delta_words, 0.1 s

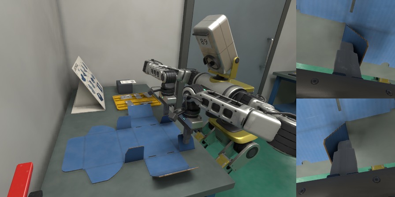R 103 419 762, 0 100 0, -30 0 95, 0. L 167 420 558, 0 100 0, -30 0 95, 0. Base. Camera 1269, 1 39 92, 100 -3 0

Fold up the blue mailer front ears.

R left 6 up 8 away 20 tipaway 0 L right 7 up 8 near 20 tipaway 0 B500500500
